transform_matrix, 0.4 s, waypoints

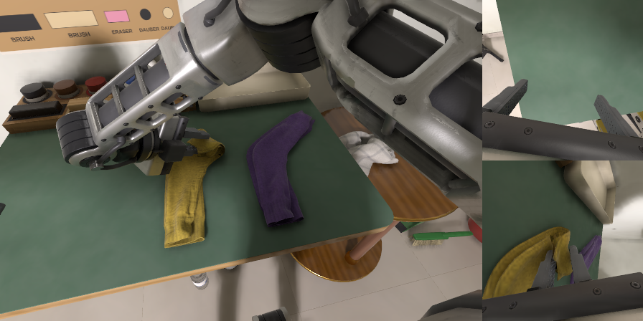R 475 -28 818, 43 -69 -59, 32 -50 81, 24. L 369 304 889, 23 -10 -97, -40 -91 0, 110. Base. Head -15 48. Camera 116 -20 1150, 65 -17 -74, -26 -97 0
right matrix: 0.847 0.316 0.427 0.475 0.531 -0.498 -0.685 -0.028 -0.003 0.807 -0.590 0.818; gripper: 0.024
left matrix: 0.884 -0.404 0.234 0.369 -0.391 -0.915 -0.101 0.304 0.255 -0.002 -0.967 0.889; gripper: 0.110
base: 0.000 0.000 0.000
head: -0.260 0.839

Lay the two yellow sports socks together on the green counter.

right matrix: 0.843 0.358 0.401 0.462 0.537 -0.554 -0.636 -0.009 -0.005 0.752 -0.659 0.840
left matrix: 0.886 -0.402 0.231 0.369 -0.388 -0.916 -0.105 0.304 0.254 0.004 -0.967 0.889
head: -0.262 0.839
